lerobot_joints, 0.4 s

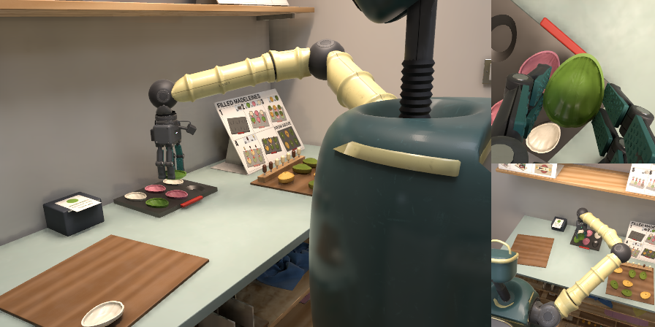R joints 121 40 58 92 113 79 23, 807 -234 122, 0 0 -100, -34 94 0, 57. Torso joints 530. Base. Camera -108 654 514, 56 -78 -29, -82 -57 -5
{"j1.pos": 121.1, "j2.pos": 40.3, "j3.pos": 58.2, "j4.pos": 92.1, "j5.pos": 113.3, "j6.pos": 79.4, "j7.pos": 23.0, "grip.pos": 51, "t1.pos": 530.1, "forward.pos": 0.0, "left.pos": 0.0, "turn_left.pos": 0.0}

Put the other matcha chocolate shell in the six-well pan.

{"j1.pos": 120.6, "j2.pos": 44.7, "j3.pos": 55.2, "j4.pos": 86.6, "j5.pos": 111.9, "j6.pos": 80.2, "j7.pos": 30.2, "grip.pos": 48, "t1.pos": 529.5, "forward.pos": 0.2, "left.pos": 0.0, "turn_left.pos": 0.0}
